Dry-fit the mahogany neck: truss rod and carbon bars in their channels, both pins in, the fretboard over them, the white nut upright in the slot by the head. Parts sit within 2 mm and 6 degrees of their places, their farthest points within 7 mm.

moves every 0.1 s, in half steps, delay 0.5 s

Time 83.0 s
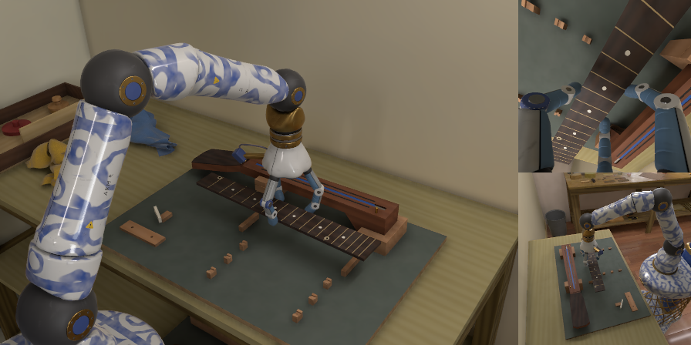C532 R508670490500600500561500579068t500454646i534521646m465521646e448582439

R537510528
R519510515
hold
hold
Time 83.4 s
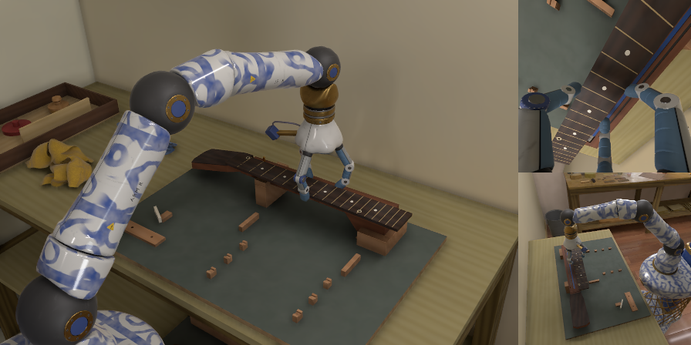C532 R524666503500600500559501581069t500454646i534520646m465521646e461595450

hold
hold
hold
hold
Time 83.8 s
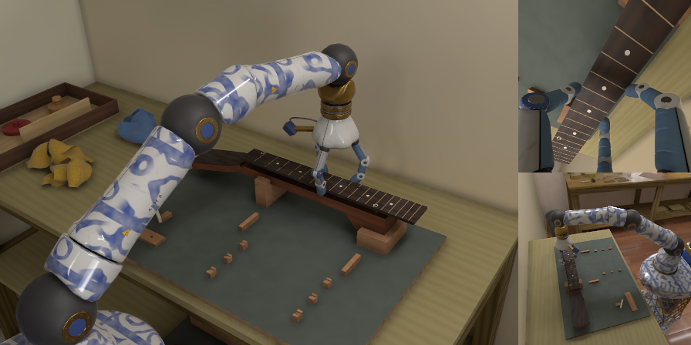C532 R531667509500600500559500581069t500454646i534520646m465521646e470607456

hold
R501500502
R505502504497498499500
R504504503
R501506502
R497504499
R500504500
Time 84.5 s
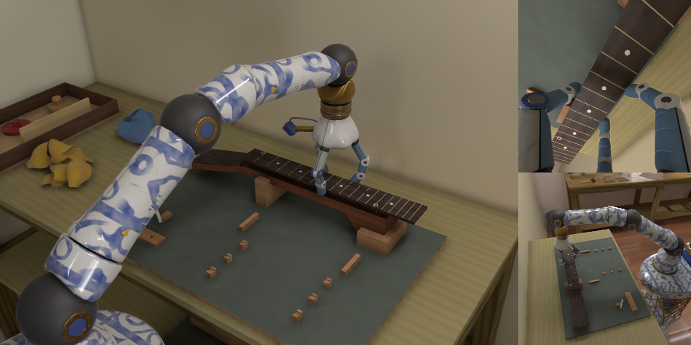C532 R531667509500600500559500581069t500454646i534520646m465521646e470607456

R500504500
hold
hold
hold
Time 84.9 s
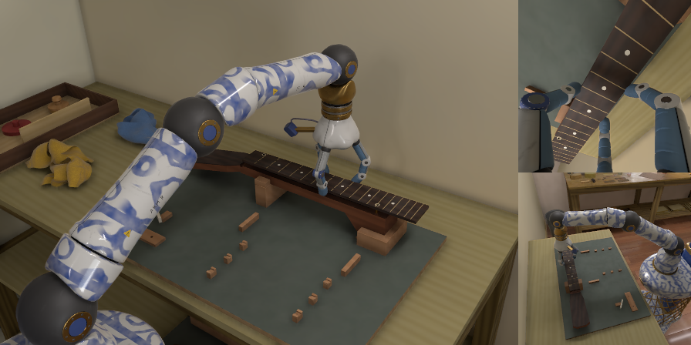C532 R531668509501600499558500582069t500454646i534520646m465520646e470609457

hold
R500502500
R500504500i498492499
R499506498
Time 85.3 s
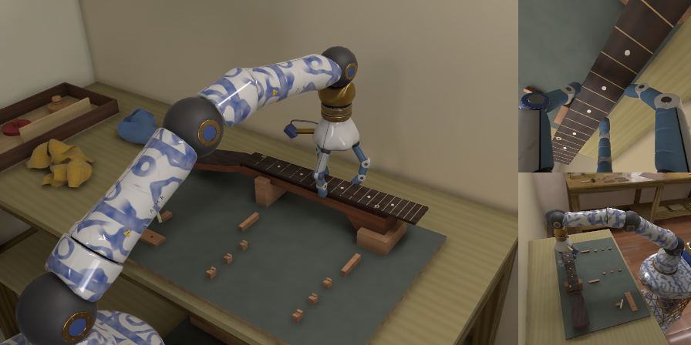C532 R531669509501600499558500582069t500454646i534520646m465520646e470609457

R499506498
hold
R500500500
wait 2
R500500500t500506500i499496500m503496500
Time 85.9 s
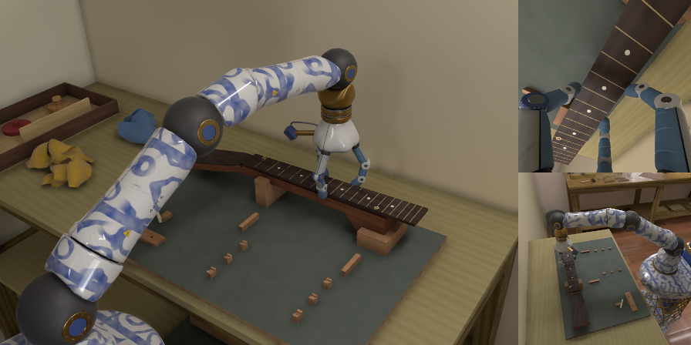C532 R531670509501600499558500582069t500454646i535520646m465520646e470609457

Rt500501500i499500500m500500501
Rt500499500i501500500m499500500
Rt500499500i502501500m499501500
Rt500498500i503501500m498501499
Rt500498500i503501500m497501500
Rt500495500i507503501m493503500
Rt500497499i506503500m494503500
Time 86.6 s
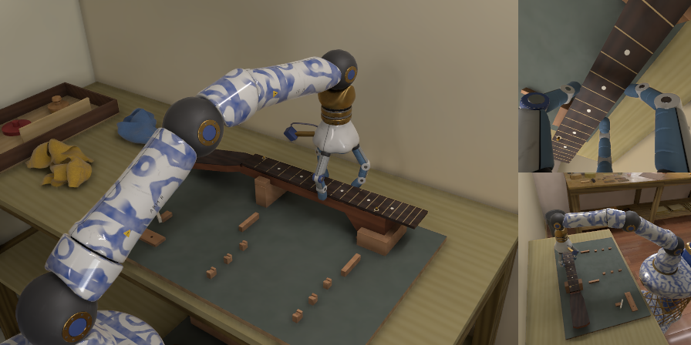C532 R531671509501600499558500582072t500452647i535521646m464521647e470609457

Rt500501500i505503500
Rt500502500
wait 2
R499484498t500506500i495497500m505497500
R501468497500502500500t500511500i490494500m510494500
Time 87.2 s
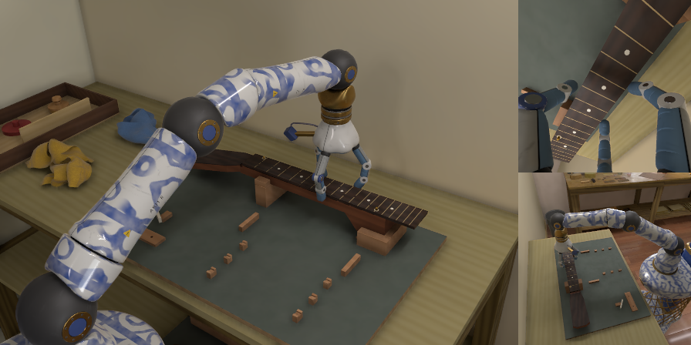C532 R531670509501600499558500582083t500447647i541524646m458524647e470609457

R505462493500508500500t500512500i489494500m511494500
R511466487501514502500t500512500i490494500m510494500
R516474483500522500500t500512500i490494500m510494500
R520484478500532500500t500512500i490494500m510494500
R521492475500536500500t500512500i490494500m510494500
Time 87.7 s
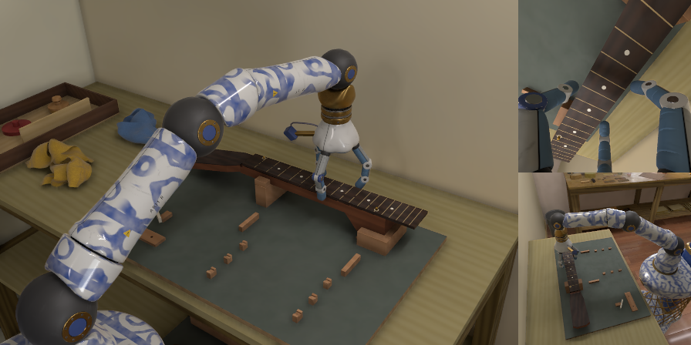C532 R531669509501600499558500582083t500451647i543525646m457524646e470609457

R523496475500536500500t500512500i490494500m510494500
R521498475500536500500t500508500i490494500m510494500
R521498475500536500500t500505500i496498500m505498500
R522498477500536500500t500503500i496498500m504498500
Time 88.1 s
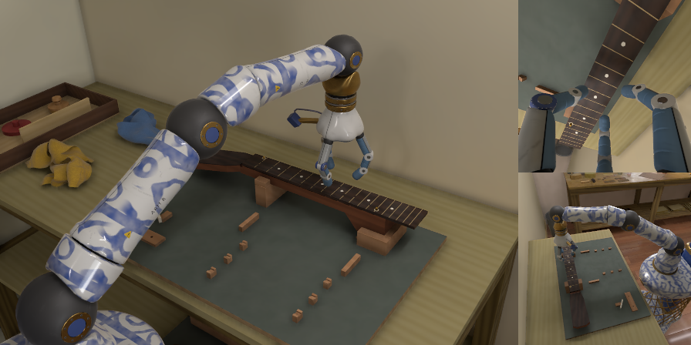C532 R533662507500600499566500575052t500466647i530517646m470517646e472609456

R522500477500536500500t500506498i494497497m507496497
R523502475500536500500t500501500i498499500m502499500
R523502475500536500500t500504498i495497497m505497497
R521502475500536500500t500498501i501501501m498501501
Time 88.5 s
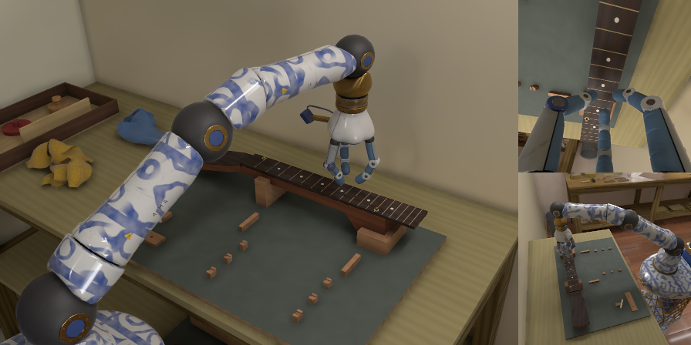C532 R538661502500600500584500555024t500481647i518510647m482510647e474610454

R521504475500536500500
R521504475500536500500t500498501i502501502
R522506477500534500500
R520510478500526500500
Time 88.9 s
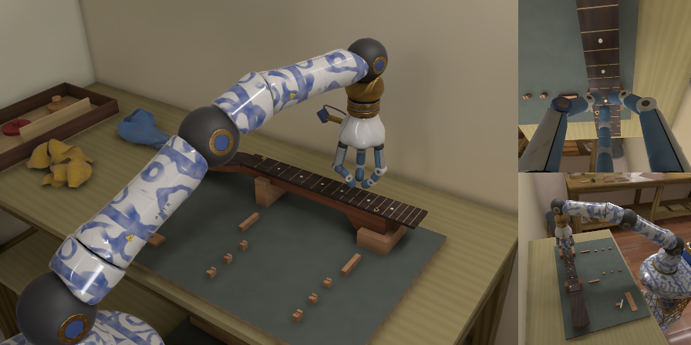C532 R543661497500600500595500530013t500486646i513507645m488507645e477611452

R518512482500516500500
R511514490
R503516496
R500514500
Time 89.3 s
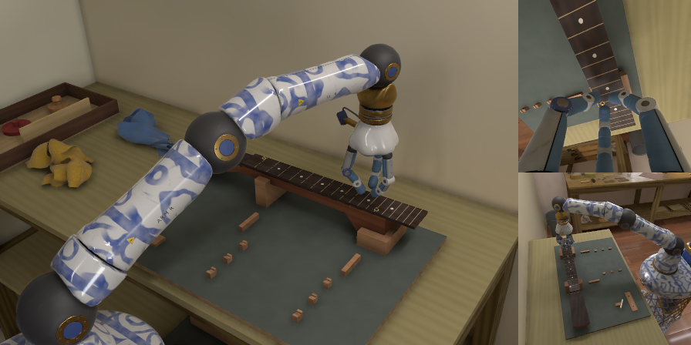C532 R547662491500600500600500504015t500484647i513508646m487508646e480612450

R500510500
R500512500
R500512500
R498510501
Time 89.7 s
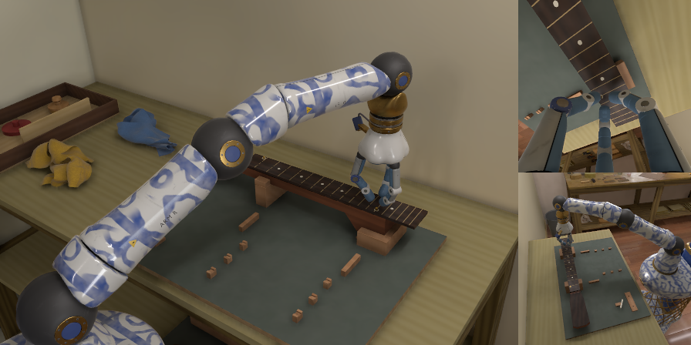C532 R551665488499600500599501490015t500484647i514508647m486508646e482614448

R500512500
R500514500
hold
hold
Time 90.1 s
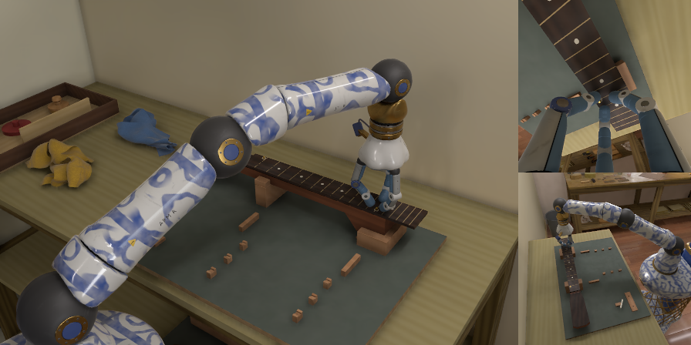C532 R551667488499600500600501490015t500484647i514508647m486508646e481613449

R500496500t500499501
R498480501m500500501
R489464510500494500500
R474458520500488500500
